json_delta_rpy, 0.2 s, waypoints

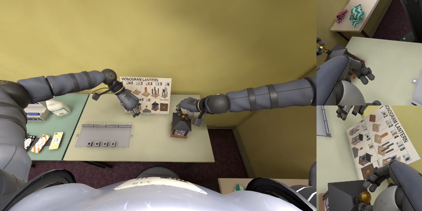R 427 -119 207, -1 0 -100, 67 74 0, 28, tips 15 25 125, 24 68 125, 7 68 126, -10 40 66, -21 40 59. L 452 165 176, 0 -1 -100, 56 83 0, 39, tips 15 -20 124, 24 -74 126, 6 -74 125, -10 -40 66, -21 -39 59. Base. Camera 121 2 757, 55 2 -84, 4 -100 0

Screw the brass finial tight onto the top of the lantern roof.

{"right": {"position": {"x": 0.7, "y": 0.1, "z": -0.2}, "rotation": {"roll": 0.2, "pitch": 0.0, "yaw": 0.1}, "thumb": {"thumb_x": 0.2, "thumb_y": -0.3, "thumb_z": 0.0}, "index": {"index_x": 0.0, "index_y": 0.1, "index_z": 0.0}, "middle": {"middle_x": 0.0, "middle_y": 0.1, "middle_z": 0.0}, "ring": {"ring_x": -0.1, "ring_y": 0.4, "ring_z": -0.5}, "little": {"little_x": 0.2, "little_y": -1.0, "little_z": 1.2}}, "left": {"position": {"x": 0.1, "y": 0.0, "z": -0.2}, "thumb": {"thumb_x": 0.1, "thumb_y": -0.1, "thumb_z": 0.0}, "index": {"index_x": 0.0, "index_y": 0.2, "index_z": 0.0}, "middle": {"middle_x": 0.0, "middle_y": -0.1, "middle_z": 0.0}, "ring": {"ring_x": 0.0, "ring_y": 0.1, "ring_z": 0.0}, "little": {"little_x": 0.2, "little_y": 0.0, "little_z": 0.1}}}
